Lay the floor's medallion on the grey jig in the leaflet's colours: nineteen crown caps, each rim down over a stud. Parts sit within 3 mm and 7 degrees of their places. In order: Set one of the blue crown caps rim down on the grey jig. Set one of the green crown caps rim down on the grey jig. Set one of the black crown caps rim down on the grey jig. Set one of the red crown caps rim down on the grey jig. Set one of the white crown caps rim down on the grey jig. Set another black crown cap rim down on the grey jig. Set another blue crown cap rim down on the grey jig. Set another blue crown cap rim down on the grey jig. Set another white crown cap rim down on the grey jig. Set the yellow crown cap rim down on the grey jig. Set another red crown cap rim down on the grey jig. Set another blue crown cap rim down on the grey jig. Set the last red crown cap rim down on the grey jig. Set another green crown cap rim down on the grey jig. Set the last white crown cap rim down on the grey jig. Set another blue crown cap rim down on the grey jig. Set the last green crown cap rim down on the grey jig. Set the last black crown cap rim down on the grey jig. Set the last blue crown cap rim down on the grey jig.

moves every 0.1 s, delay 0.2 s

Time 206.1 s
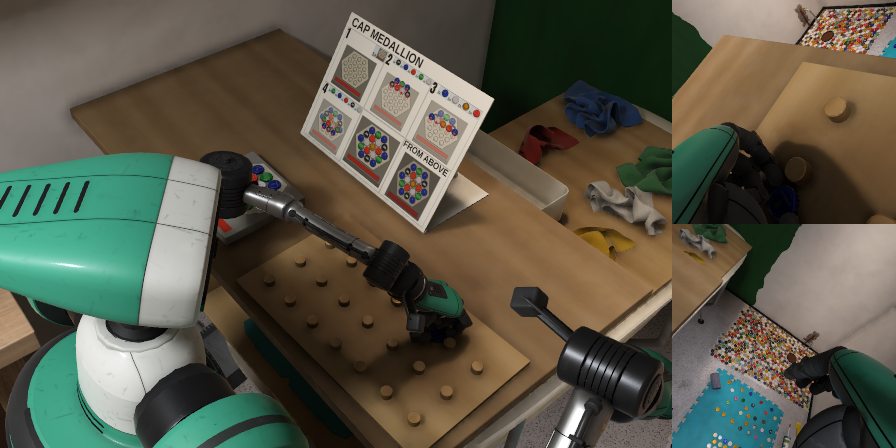C544 R578674350499600500582501557096t515488623i521606624m504606625r487607622l472604602e513672282 L547764446497600499403497477014t517474606i517434607m507456574r490460567l479461559e454712488

Lt500498498i501502498m500500497r500500497l500500498
hold
L500499500t500497499i501504499m500500497r500500497l501500497
L500497500m500500497r500500497
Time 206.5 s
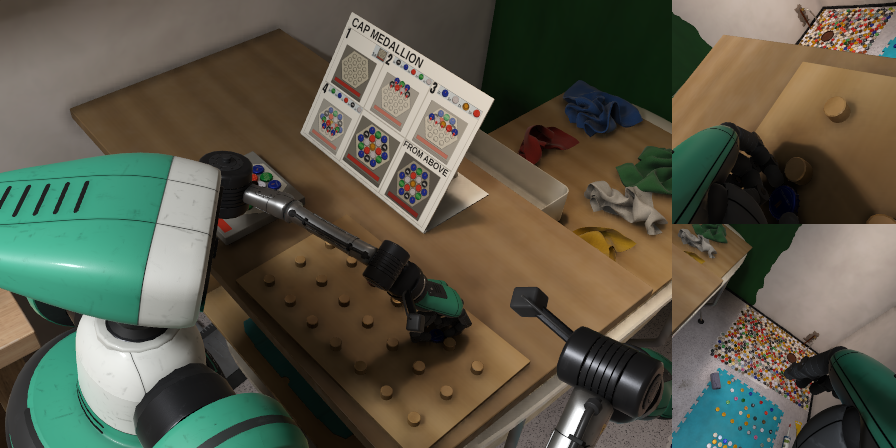C544 R578674350499600500582501557096t515488623i521606624m504606625r487607622l472604602e513672282 L547764446497600499403497477013t517474606i518435607m507456572r490460565l479461558e454712488

L500492500m500500497r500500497l500500498
L500485500e501491502
L496484500i500505498m500500498r500499498l500499498e498490504
L488489501
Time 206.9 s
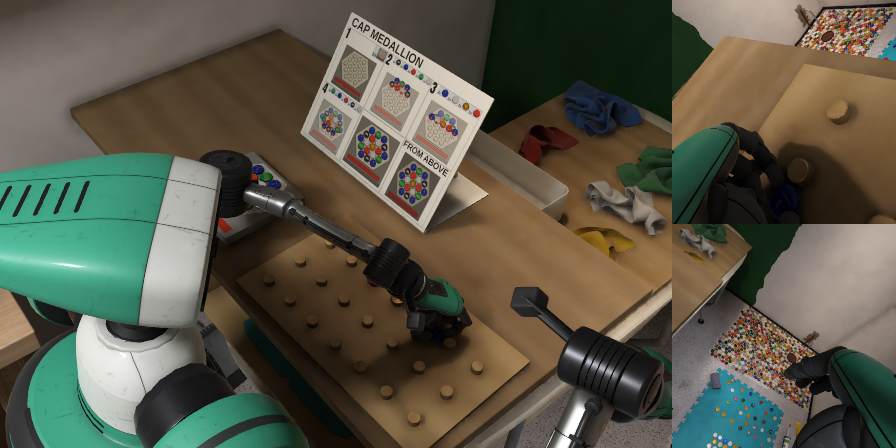C544 R578674350499600500582501557096t515488623i521606624m504606625r487607622l472604602e513672282 L547763446497600499403497477013t518473607i518435608m507456569r490460562l479461556e454712489

L477495504
L466499509
L459500518500500500500
L457500528
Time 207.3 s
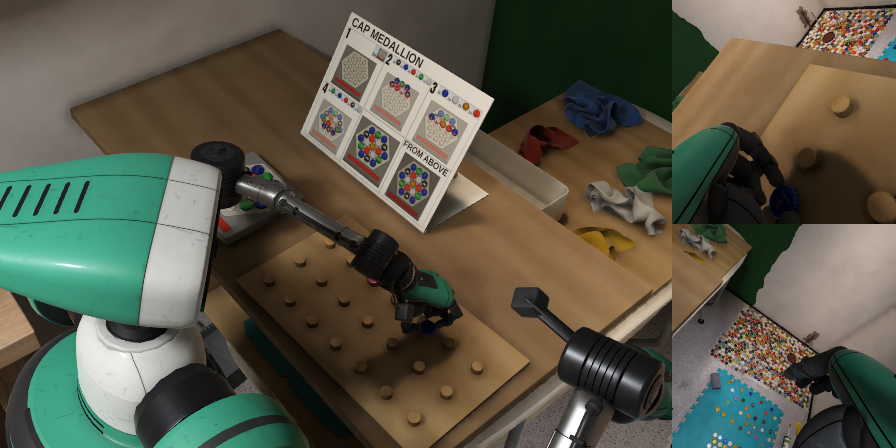C544 R578674350499600500582501557096t515488623i521606624m504606625r487607622l472604602e513672282 L541759447497600499403497477013t518473607i517435608m507456567r490459560l479460554e451709491

L459500536e449493521
L461500540e448492517
L463500541e447491513
L464501541e446492509
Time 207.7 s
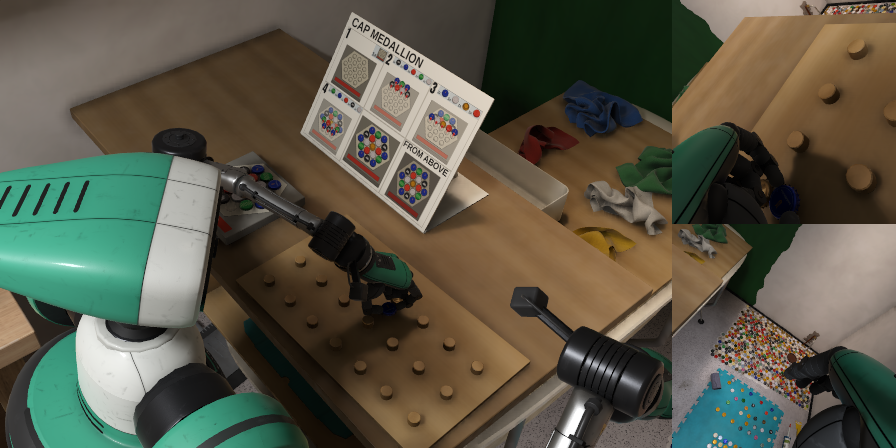C544 R578674351499600500582501557096t515488623i521606624m504606625r487607622l472604602e513672282 L524759458498600499403498476013t518473607i517435608m507456567r490459560l479460554e433709500

L464500542e445490505
L463500542e447490500
L463500542e449490496
L463500541e450489493
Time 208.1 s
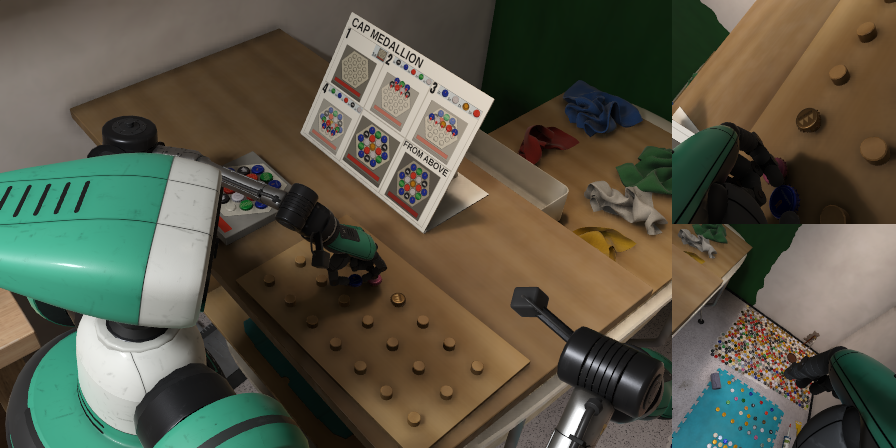C544 R578674350499600500582501557096t515488623i521606624m504606625r487607622l472604602e513672283 L511759473498600499403498477013t518473607i517435608m507456567r490459560l479460554e411705504

L461500539
L459499536
L456499534
L455498532
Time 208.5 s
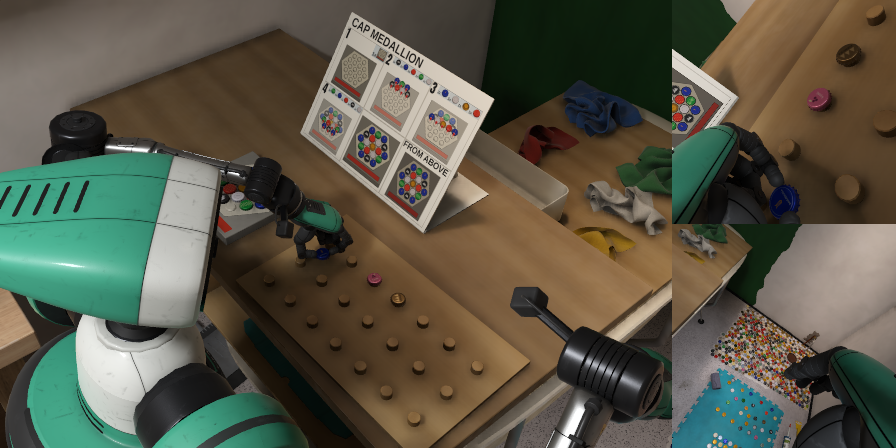C544 R578674351499600500582501557096t515488623i521606624m504606625r487607622l472604602e513672282 L494759491498600499403497477013t518473607i517435608m507456567r490459560l479460554e390701502

L455497531
L455496531
L455496532
L455498532e469492475
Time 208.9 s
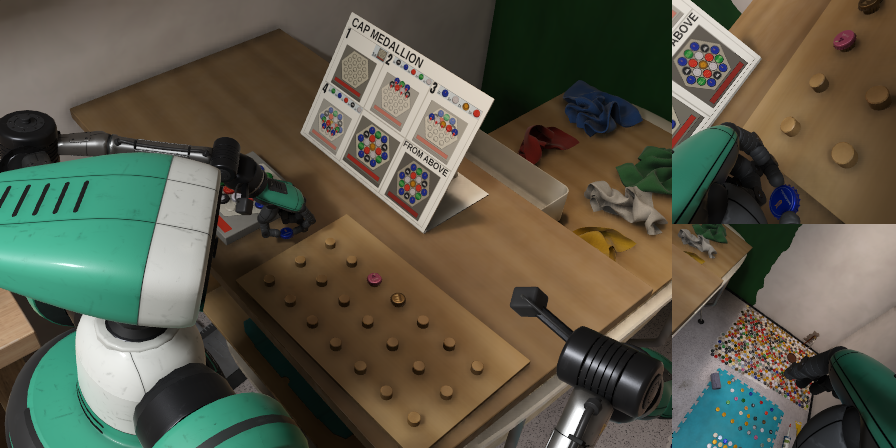C544 R578674350499600500582501557096t515488623i521606624m504606625r487607622l472604602e513672282 L475758504497600500403497477013t518473607i517435608m507456567r490459560l479460554e372695494

L456500530
L459500529
L466501524500501500500
L475501517
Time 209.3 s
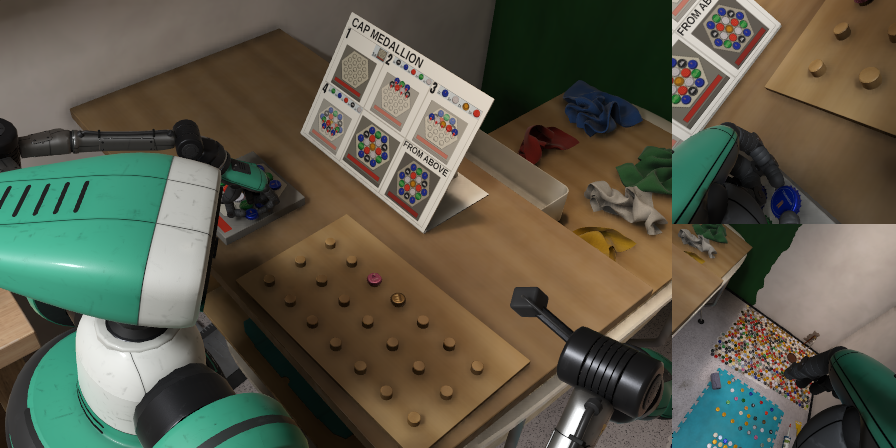C544 R578674350499600500582501557096t515488623i521606624m504606625r487607622l472604602e513672282 L459757516498600500403498476012t518473607i517435608m507456567r490459560l479460554e360691484

L485501510
hold
L499500501
hold
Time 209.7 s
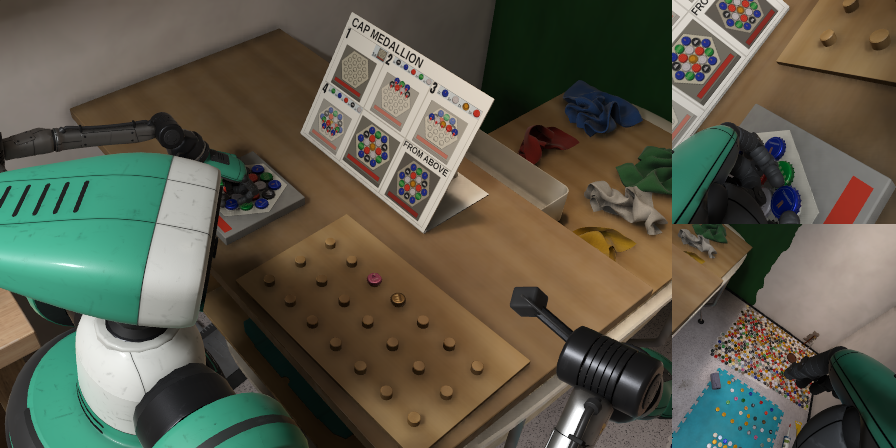C544 R578674350499600500582501557096t515488623i521606624m504606625r487607622l472604602e513672282 L448757523498600500403498477012t518473607i517435608m507456567r490459560l479460554e355690479

L500500500
hold
L500503501
L500505501
L500504501
hold
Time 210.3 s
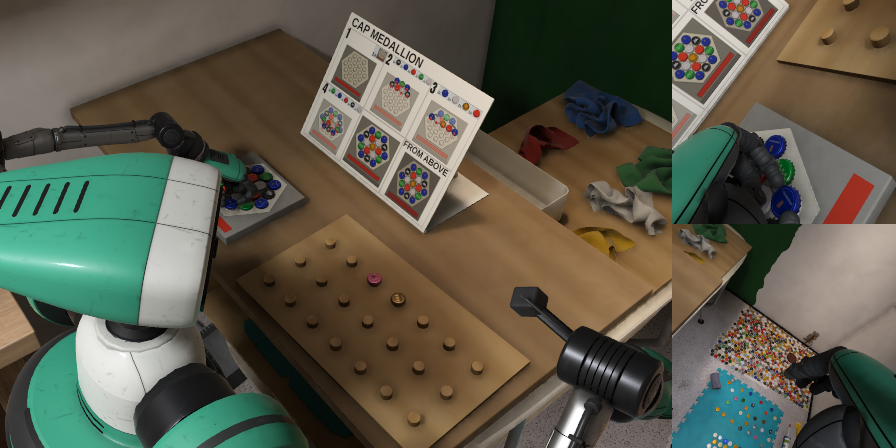C544 R578674350499600500582501557096t515488623i521606624m504606625r487607622l472604602e513672282 L448758524498600500403498477012t518473607i517435608m507456567r490459560l479460554e356690479

hold
Lt499499499i500502499
Lt500500499i500501500
L500500500t500501500i500499500
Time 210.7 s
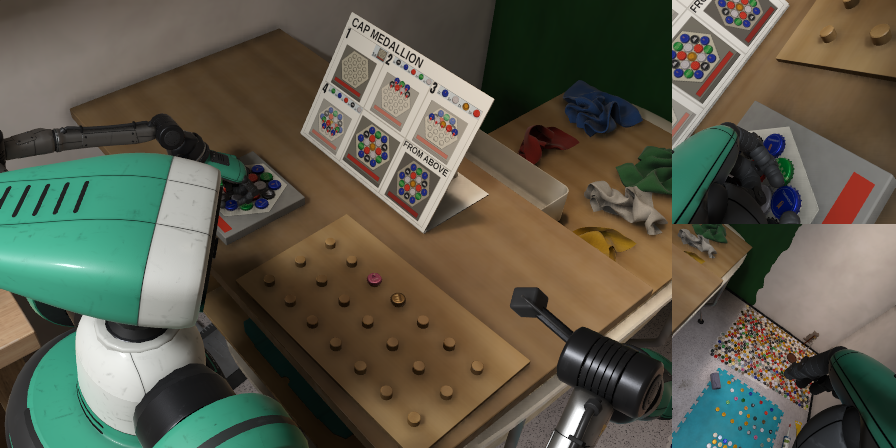C544 R578674350499600500582501557096t515488623i521606624m504606625r487607622l472604602e513672282 L448759524498600500403498477012t518473607i518436608m507456567r490459560l479460554e356690479

Lt500502500i500498500
L500496500t500503500i500497500
L500492500t500503500i500496500
L499484500t499505500i499493500m500500503r500500502l500500502
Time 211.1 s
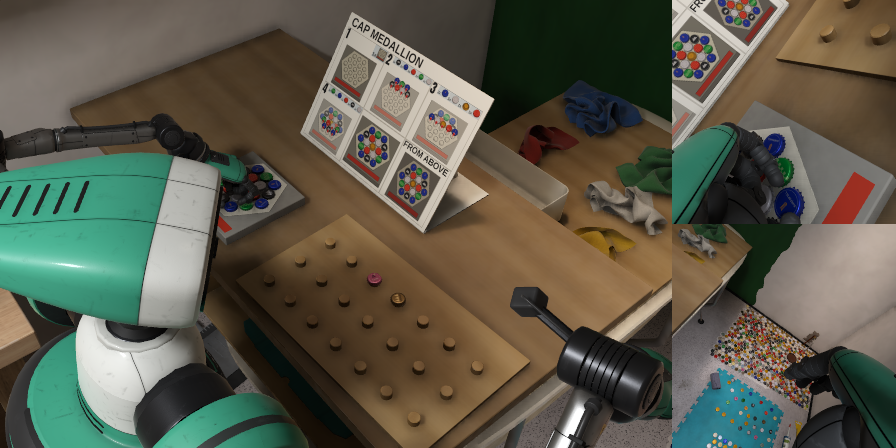C544 R578674351499600500582501557096t515488623i521606624m504606625r487607622l472604602e513672282 L448759524498600500403498477014t518475607i518435607m507456567r490459560l479460554e356690479

L499479501m500500505r500501504
L498481504t499502500m500500505r500501505
L498485510500501500500m500500504r500501503l500500502
L495485518500502500500r500500502
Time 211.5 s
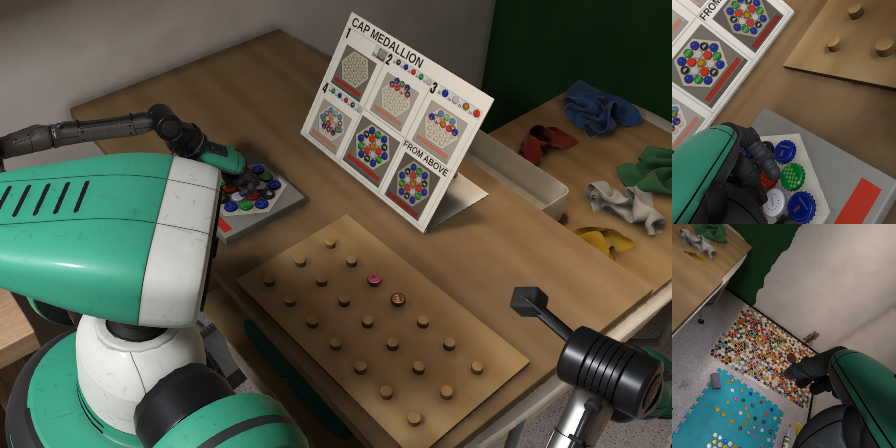C544 R578674351499600500582501557096t515488623i521606624m504606625r487607622l472604602e513672282 L448753524498600500403497477022t517479607i517428607m507456570r490459562l478460555e355689478

L493482525500502500500l500500502
L491477531500503500500
L490474535500504500500r500500501
L490475534500503500500l500501501
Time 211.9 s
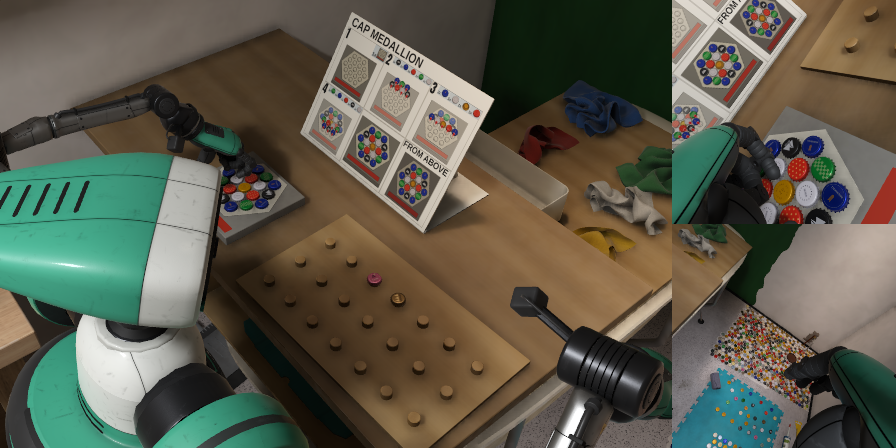C544 R578674351499600500582501557096t515488623i521606624m504606625r487607622l472604602e513672282 L446747530498600500402498479023t517480607i517427607m507456574r490460565l478460557e356690479

L491479529500502500500
L494483522500502500500l501501501
L496489514
L498494507
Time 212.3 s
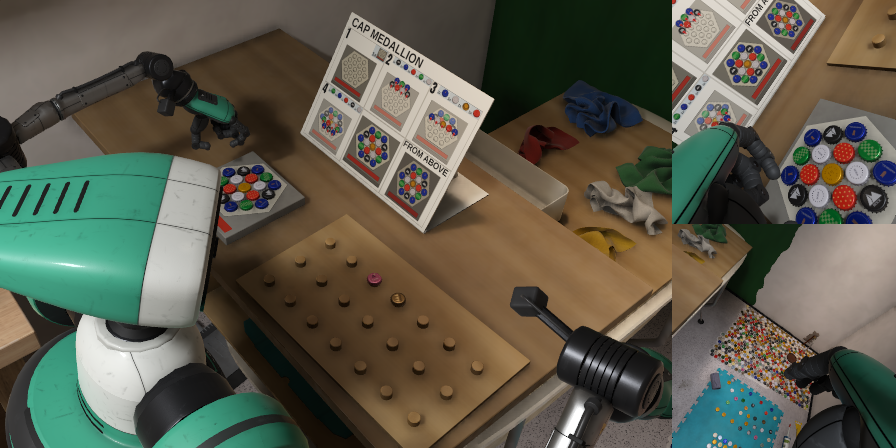C544 R578674351499600500582501557096t515488623i521606624m504606625r487607622l472604602e513672282 L442737544498600499401498483023t517480607i517427607m507456574r490460566l478460559e360691484

hold
hold
hold
hold
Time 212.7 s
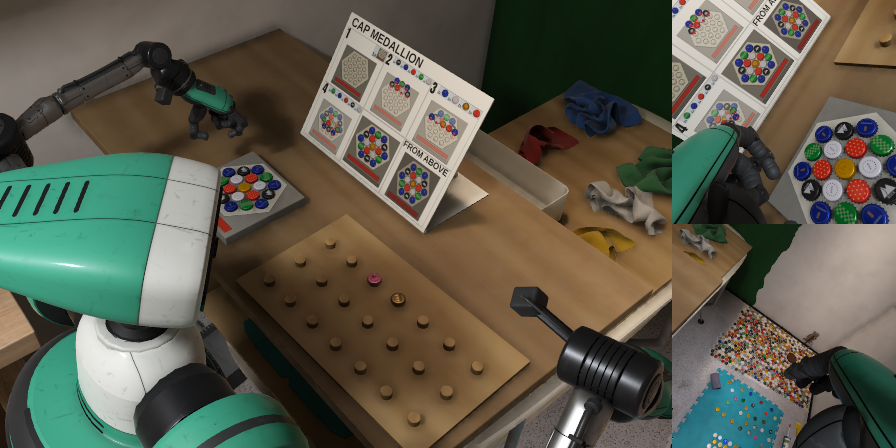C544 R578674351499600500582501557096t515488623i521606624m504606625r487607622l472604602e513672282 L441734548498600499401498484023t517480607i517427607m507456574r490460566l479461559e362692486

hold
hold
hold
hold
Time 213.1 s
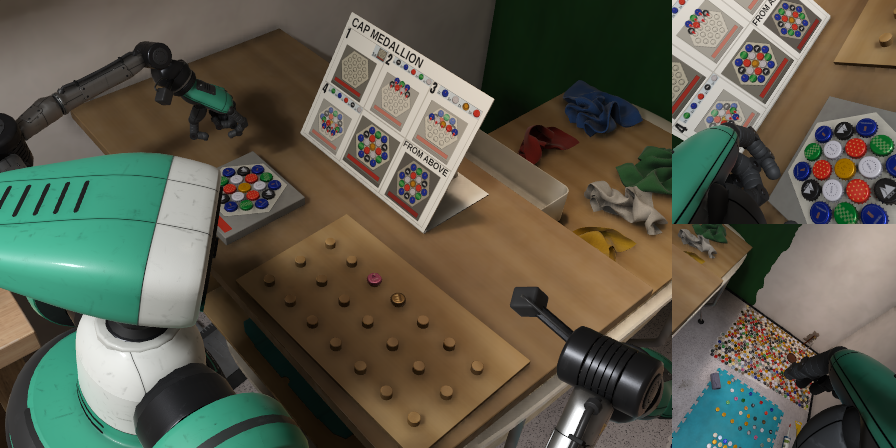C544 R578674351499600500582501557096t515488623i521606624m504606625r487607622l472604602e513672282 L441734548498600499401498484023t517480607i517427607m507456574r490460566l479461559e362692486

hold
hold
hold
hold
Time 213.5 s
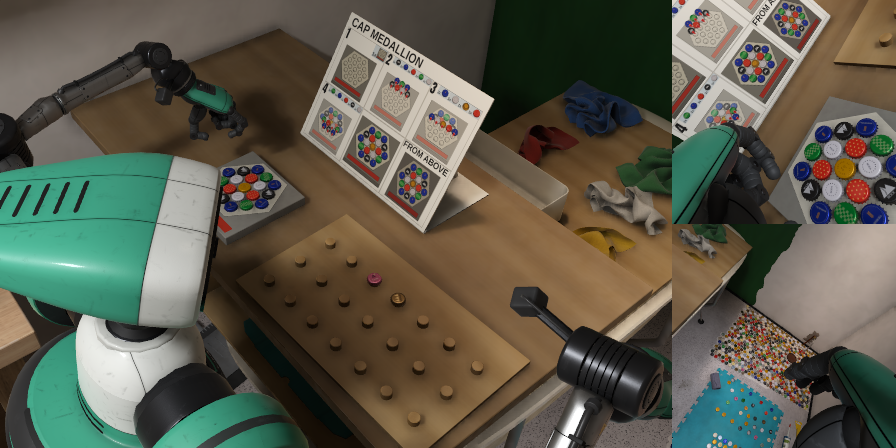C544 R578674351499600500582501557096t515488623i521606624m504606625r487607622l472604602e513672282 L441734548498600499401498484023t517480607i517427607m507456574r490460566l479461559e362692486

done
